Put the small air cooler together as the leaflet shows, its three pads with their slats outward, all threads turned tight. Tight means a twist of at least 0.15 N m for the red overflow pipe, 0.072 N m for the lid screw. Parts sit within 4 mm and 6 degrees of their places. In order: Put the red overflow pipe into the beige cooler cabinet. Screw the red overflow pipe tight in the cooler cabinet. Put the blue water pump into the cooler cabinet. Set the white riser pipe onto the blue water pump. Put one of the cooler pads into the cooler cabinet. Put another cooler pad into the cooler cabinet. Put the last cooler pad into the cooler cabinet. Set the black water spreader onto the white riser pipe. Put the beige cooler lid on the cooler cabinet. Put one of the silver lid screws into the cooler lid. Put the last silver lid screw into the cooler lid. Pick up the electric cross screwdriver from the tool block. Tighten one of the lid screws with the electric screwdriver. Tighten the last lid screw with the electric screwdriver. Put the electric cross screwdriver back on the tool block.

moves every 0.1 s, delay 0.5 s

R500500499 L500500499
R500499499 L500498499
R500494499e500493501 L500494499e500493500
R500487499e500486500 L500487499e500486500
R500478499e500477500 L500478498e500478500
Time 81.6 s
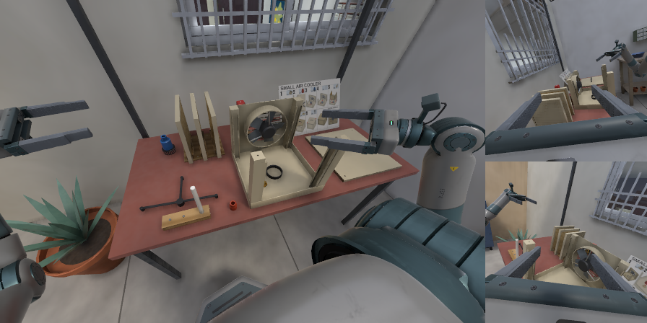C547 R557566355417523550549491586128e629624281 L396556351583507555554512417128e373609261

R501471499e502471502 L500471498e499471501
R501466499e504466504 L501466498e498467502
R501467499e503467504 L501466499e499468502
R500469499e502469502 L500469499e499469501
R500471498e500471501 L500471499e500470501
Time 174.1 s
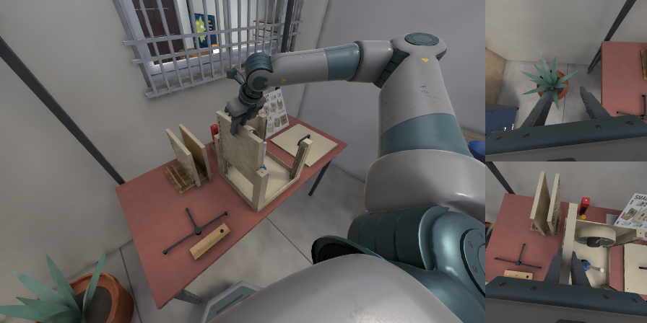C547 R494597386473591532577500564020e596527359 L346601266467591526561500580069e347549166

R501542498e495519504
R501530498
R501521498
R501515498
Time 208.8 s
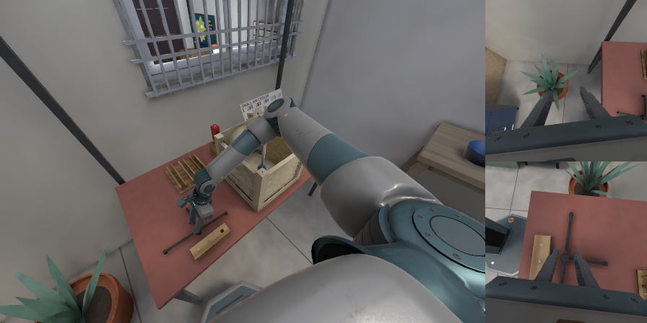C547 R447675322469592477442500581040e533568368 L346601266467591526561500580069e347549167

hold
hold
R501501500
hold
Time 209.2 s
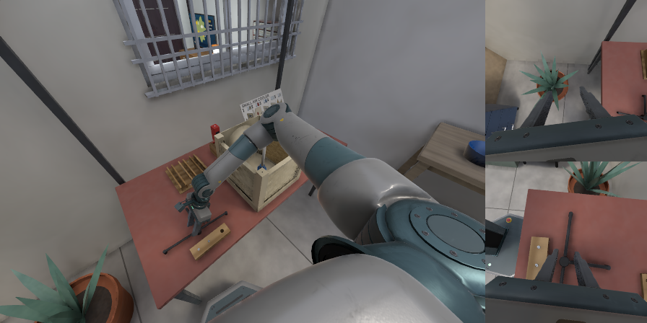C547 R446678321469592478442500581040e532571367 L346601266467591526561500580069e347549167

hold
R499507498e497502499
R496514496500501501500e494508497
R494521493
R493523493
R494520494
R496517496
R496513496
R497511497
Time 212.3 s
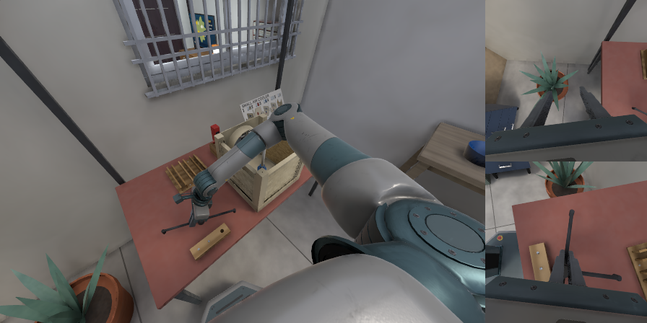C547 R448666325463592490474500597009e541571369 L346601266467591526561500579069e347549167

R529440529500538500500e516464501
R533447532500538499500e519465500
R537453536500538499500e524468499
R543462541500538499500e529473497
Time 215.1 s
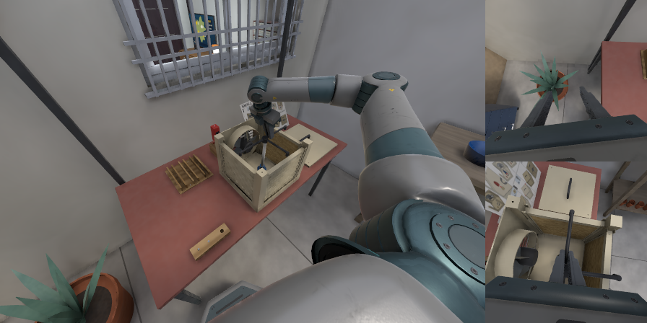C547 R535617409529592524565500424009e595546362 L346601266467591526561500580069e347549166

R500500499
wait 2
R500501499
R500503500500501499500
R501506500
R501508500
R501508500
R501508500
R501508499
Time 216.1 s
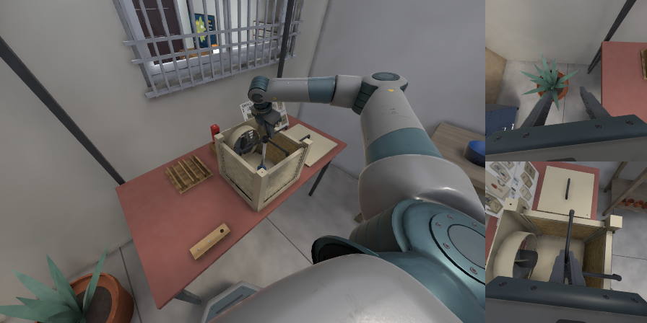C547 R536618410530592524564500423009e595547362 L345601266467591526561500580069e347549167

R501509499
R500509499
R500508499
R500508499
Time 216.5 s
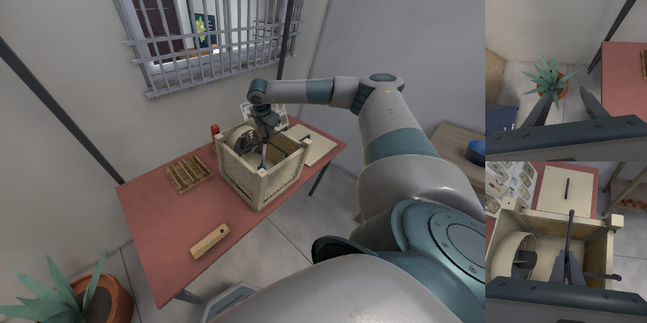C547 R536620410531592524563499423009e594547362 L346601266467591526561500580069e347549166

R501508499
R501507499
hold
hold
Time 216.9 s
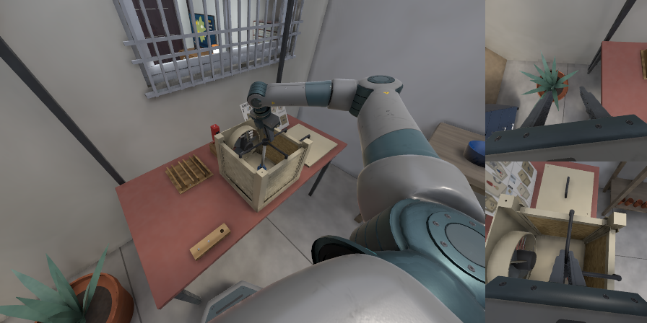C547 R536622410531592524563499423009e594549363 L346601266467591526561500580069e347549167

R501501500
hold
hold
hold
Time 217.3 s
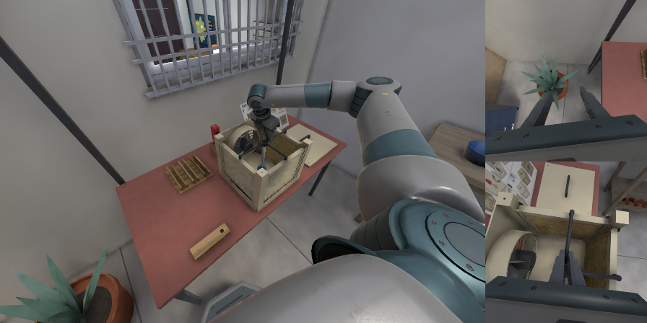C547 R536624410530592524563499423009e593550363 L345601266467591526561500580069e347549167

hold
hold
R501501499500500500526
hold
hold
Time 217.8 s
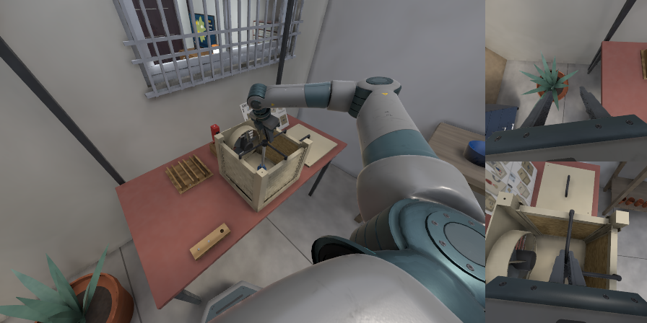C547 R536624410531592524563499423009e593550363 L345601266467591526561500580069e347549167

hold
R501500499
hold
R500496498
R497488496
R494477494
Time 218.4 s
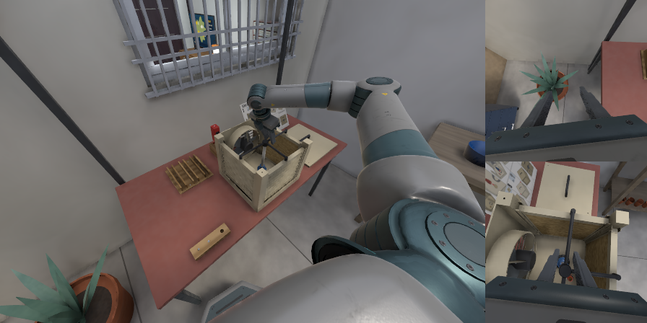C547 R536624410531592524563499423035e593550363 L346601266467591526561500580069e347549167

R491465492
R492459492
R495462494
R498471497
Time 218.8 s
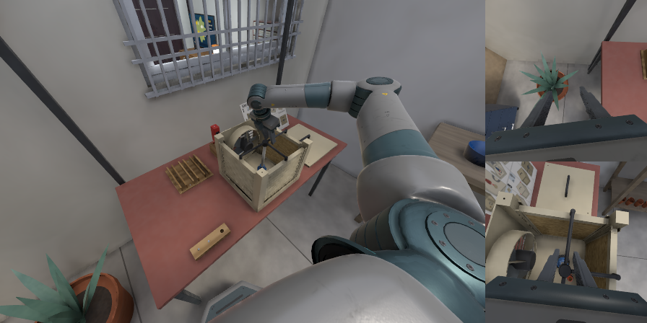C547 R536624410531592524563499423035e593550363 L346601266467591526561500580069e347549167

R500483498
hold
hold
hold
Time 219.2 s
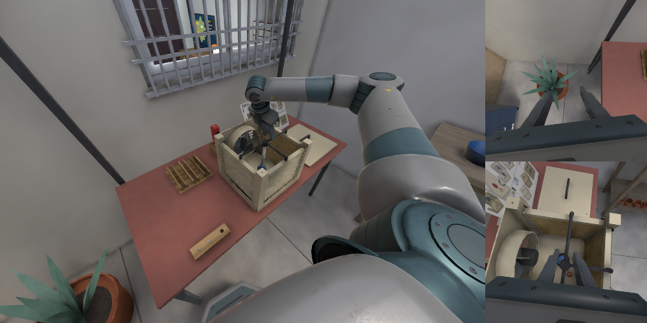C547 R534615408530592524563499423035e593546363 L345601266467591526561500580069e347549167

hold
hold
B498495504
B495485513
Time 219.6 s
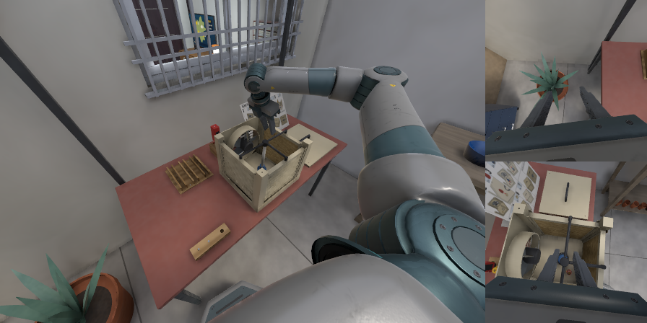C547 R533607407530592524563499423035e592543363 L345601266467591526561500580069e347549167

B491473524
B488461533
R504502500 B485452541
B482444547
B481439552
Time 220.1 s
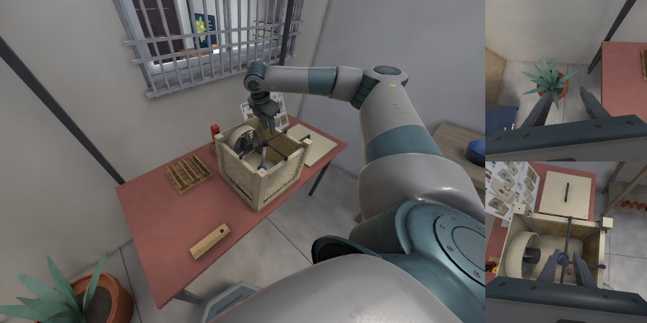C547 R533607407531592524563499423035e593543363 L346601266467591526561500579069e347549167

B481435555
B481435557
B481437555
B482441551
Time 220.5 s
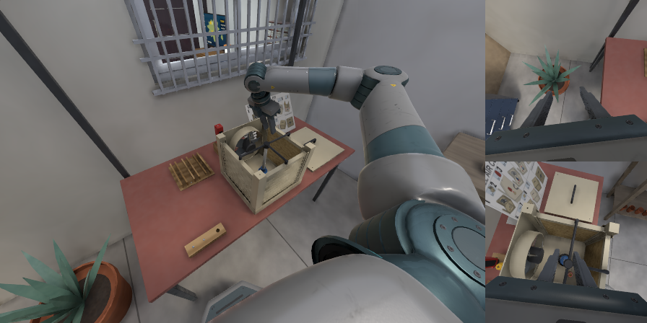C547 R533607407531592524563499423035e593543363 L346601266467591526561500579069e347549167

B484447545
B486455539
B489465530
B492477520
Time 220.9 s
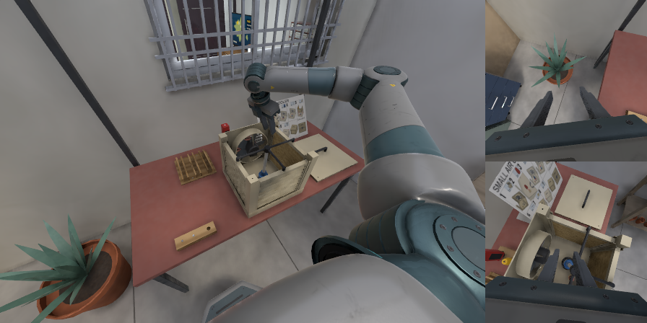C547 R533607408531592524563499423035e592543363 L345601266467591526561500579069e347549167

B496489510
hold
hold
hold
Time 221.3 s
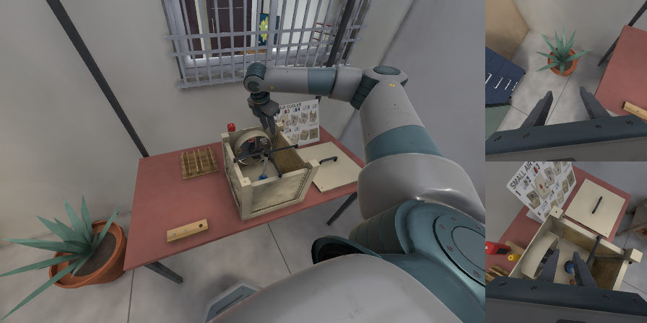C547 R533607408530592524563499423035e591543363 L345601266466591526561500580069e346549167

hold
hold
hold
hold
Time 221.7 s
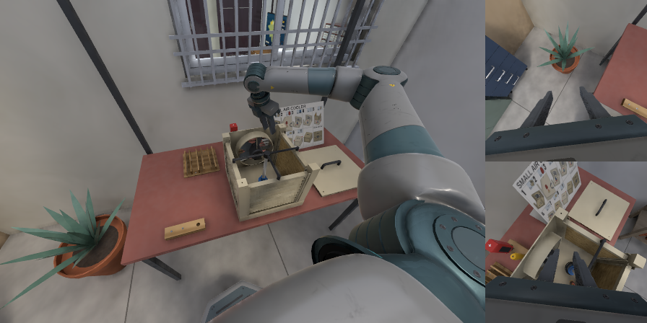C547 R533607408530592524563499423035e592543363 L345601266466591526561500580069e347549167

R511503501500501500500
R524506503500502500505
R543511505500504500500
R559516508500505500505
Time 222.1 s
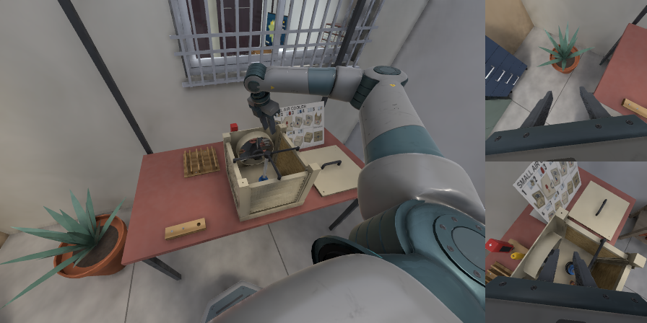C547 R533607407531592524563499423035e592543363 L345601266467591526561500579069e347549167

R572519510501507500500
R580521511501507500503
R585522511501508500500e549508469
R586522512501508500504
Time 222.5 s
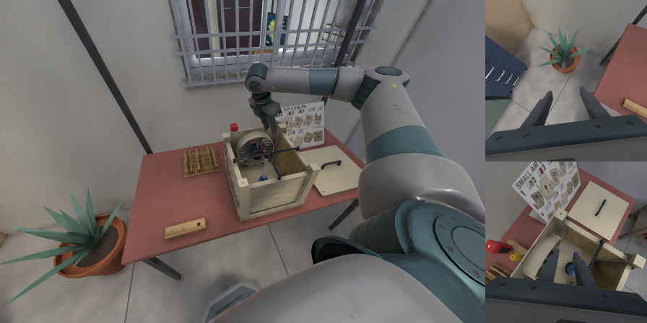C547 R535608408531592524563499422038e594544362 L346601266467591526561500580069e347549167

R587522512501508499500
R586523511500508499500
R585527511500508499500
R583532511501508500504
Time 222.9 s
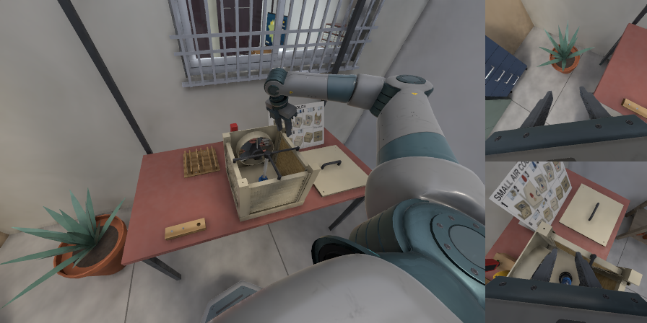C547 R555613411532592522557499418046e608547355 L346601266467591526561500579069e347549166

R580539511501508500500
R576547510501509500500
R569555509501509499500
R562563508501508499500e500512500
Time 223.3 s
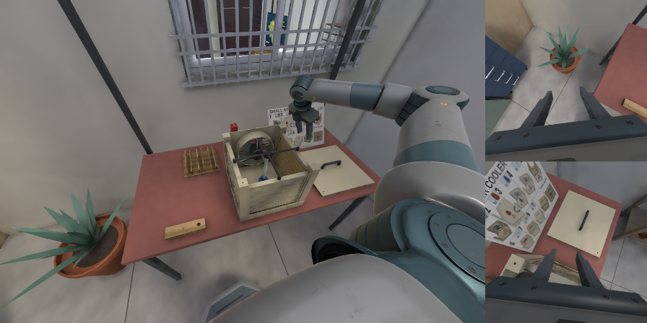C547 R581620415534592519550499414050e621550346 L345601266467591526561500579069e347549167

R556569507501508499500
R550572506501508499500
R544570505502507499500
R538565505502506499500
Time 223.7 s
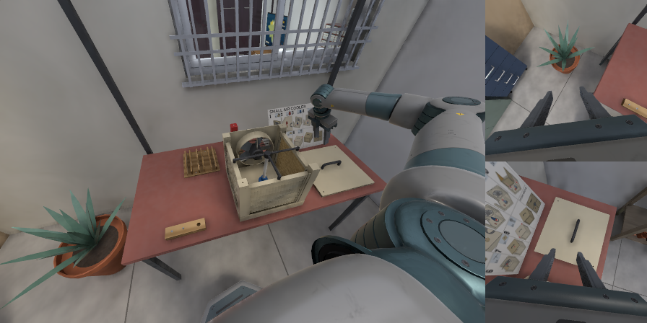C547 R607631419536592516542499409054e629553339 L345601266467591526561500579069e347549167

R530553503502505500500
R522540503501504500500
R512525502
R506513501
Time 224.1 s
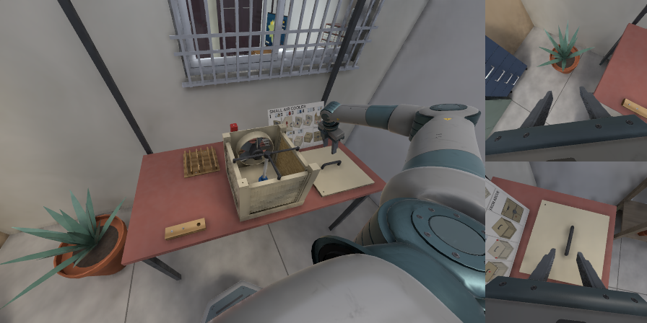C547 R625651421538592512533499406054e628558339 L345601266467591526561500579069e347549167

hold
hold
hold
R503508500
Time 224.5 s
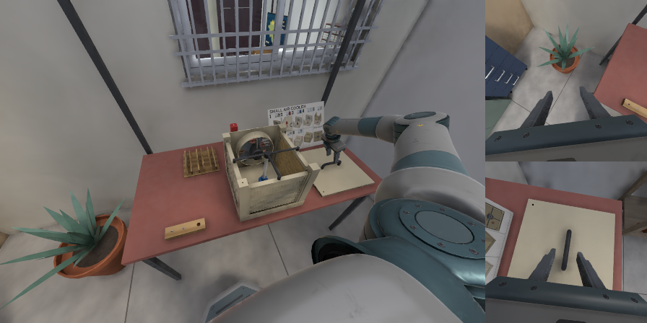C547 R636669422539591511527500404054e623565343 L345601266467591526561500579069e347549167

R507515500
R510522501
R510523501
R509521501501500500500
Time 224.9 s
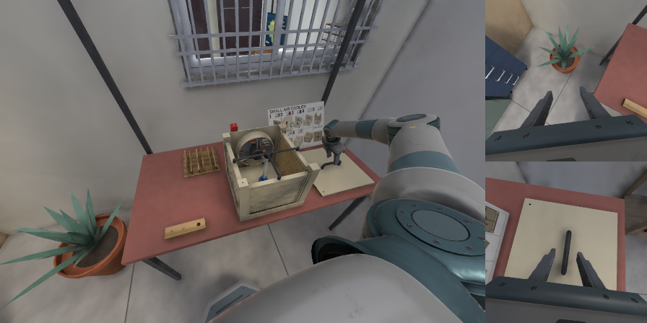C547 R638673423539591511527500404054e621567344 L345601266467591526561500580069e347549167

R507517501
R506514501
R505511501
R503508500
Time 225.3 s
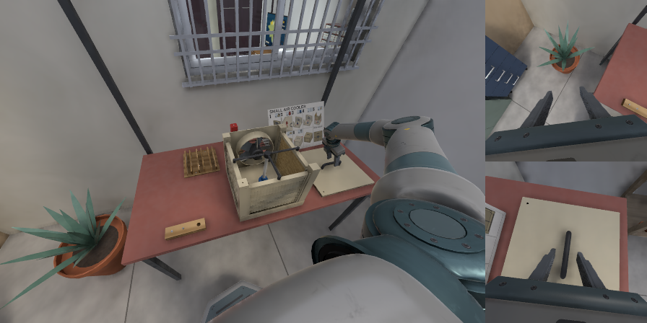C547 R640677423539591511526500404054e620569345 L345601266467591526561500580069e347549167

hold
hold
R501501499500500500460
R501501500500500500460
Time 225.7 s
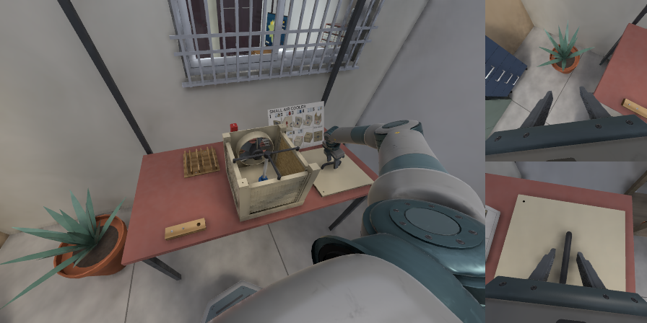C547 R642682424539591511526500404054e617573346 L345601266467591526561500580069e347549167

R500501500500500500460
R500500500500500500478
hold
hold
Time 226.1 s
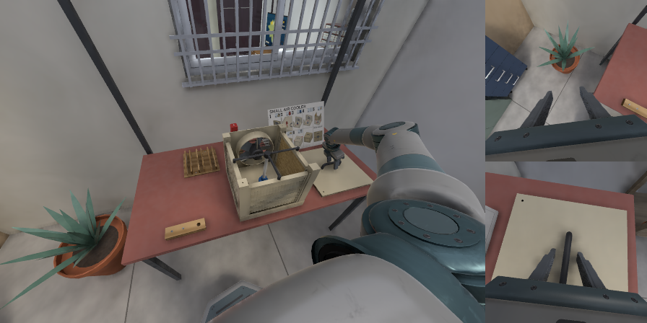C547 R642684424539591511526501404054e616574346 L345601266467591526561500580069e347549167

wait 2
R500490499
R498478499
R493458497e520470491
R487442494e526462487
R480427492
R476421491
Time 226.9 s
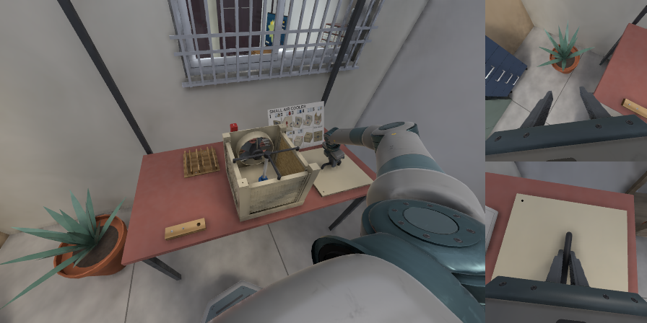C547 R642684424539591511526500404016e616575346 L345601266467591526561500580069e347549167

R474417491
R473416491
R473415490
R473415491
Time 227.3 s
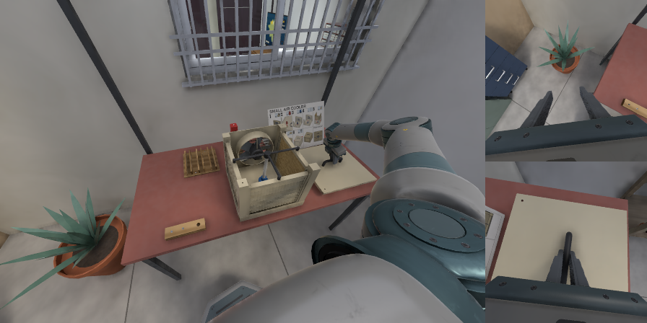C547 R641674423539591511527500404016e620568344 L345601266466591526561500580069e347549166

R473415491
R472416490
R469417489
R463420487e496482503
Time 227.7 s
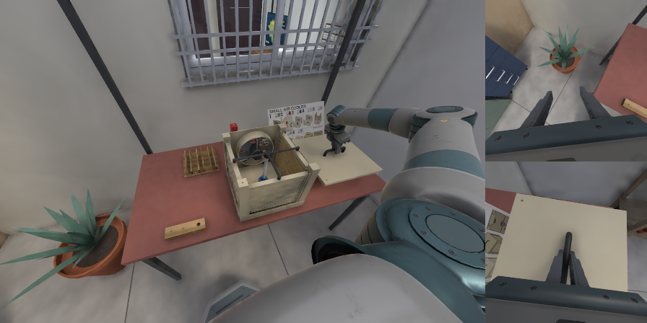C547 R633650421539591511527500404016e629557338 L345601266466591526561500580069e347549166

R453427485
R443436482
R433450479
R426463476
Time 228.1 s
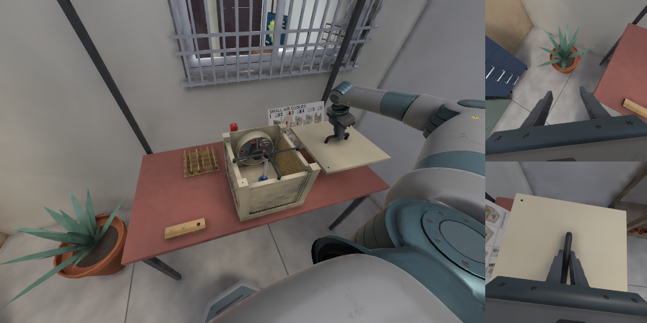C547 R626628419539591511526500404016e633552334 L345601266466591526561500580069e347549166

R421477475e473488525
R418488473e468488528
R416496473e465487529
R415501472e460480530
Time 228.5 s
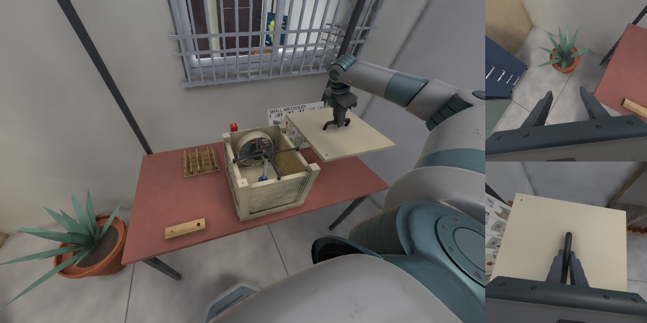C547 R612602414539591511526500403016e631547336 L345601266466591526561500580069e347549167

R415507473e456470529
R417512473e451463528
R419519473e446467528
R422524474e444479528
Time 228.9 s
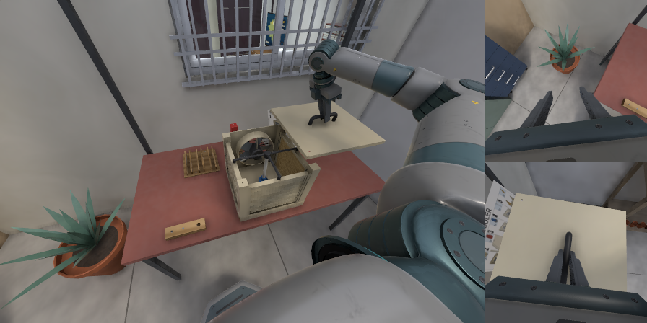C547 R589593407539591511526501403016e624543343 L345601266466591526561500580069e347549166

R428528475e445493527
R435529478e446502525
R448525482e457504519
R461519486e466504514
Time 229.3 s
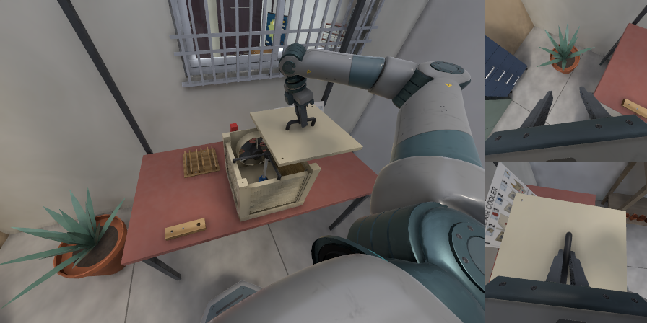C547 R563595400539591511526501403016e611536352 L345601266466591526561500580069e347549166

R476511491e479502508
R488505494e489501504
Re496498501
hold
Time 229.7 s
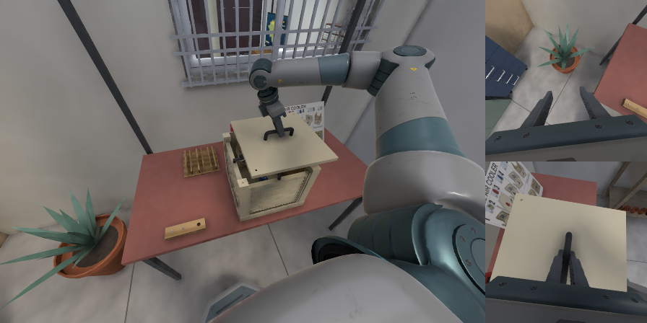C547 R540603393540591511526501403016e594532360 L346601266466591526561500580069e347549166

hold
hold
hold
R500501499
